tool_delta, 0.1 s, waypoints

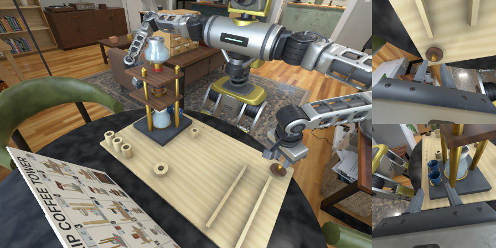R -130 435 754, 68 53 -51, -60 0 -80, 52. L 350 462 376, 31 94 12, -36 0 93, 32. Base. Camera 1296, 2 64 77, 100 -4 0

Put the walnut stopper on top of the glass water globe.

R524554444499472500500 L500499512500499499500 B500500500
